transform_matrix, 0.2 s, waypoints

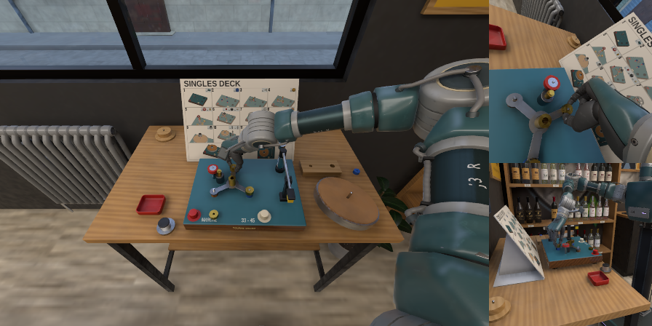R 567 -104 881, 0 0 -100, 91 42 0, 9, tips 14 30 124, 15 64 125, 7 45 63, -10 43 56, -22 42 51. Base. Camera 133 -25 1345, 68 -18 -71, -26 -97 0
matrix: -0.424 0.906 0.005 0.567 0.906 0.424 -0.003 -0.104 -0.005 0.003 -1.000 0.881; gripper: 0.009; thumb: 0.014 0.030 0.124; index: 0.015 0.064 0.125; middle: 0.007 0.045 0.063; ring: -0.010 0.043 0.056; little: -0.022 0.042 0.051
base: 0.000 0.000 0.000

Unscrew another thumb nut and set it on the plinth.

matrix: -0.351 0.936 -0.007 0.566 0.936 0.351 -0.008 -0.103 -0.005 -0.010 -1.000 0.881; gripper: 0.000; thumb: 0.016 0.040 0.121; index: 0.017 0.053 0.122; little: -0.021 0.041 0.051
